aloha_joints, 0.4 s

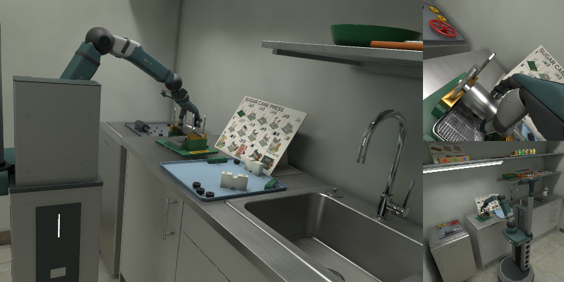R joints 81 21 97 25 0, 171 -594 1015, 0 -1 -100, 16 -99 0, 63, tips 15 8 125, 21 85 126, 4 85 126. Torso joints 571. Base. Camera -1246 135 1371, 83 -50 -25, -49 -86 12
[1.411, 0.374, 1.688, 0.429, -0.004, 0.65, 0.015, 0.008, 0.125, 0.021, 0.085, 0.126, 0.004, 0.085, 0.126, 0.571, 0.000, 0.000, 0.000]

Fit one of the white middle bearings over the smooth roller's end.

[1.361, 0.325, 1.534, 0.630, -0.011, 0.65, 0.015, 0.007, 0.125, 0.021, 0.085, 0.126, 0.004, 0.085, 0.126, 0.571, 0.000, 0.000, 0.000]
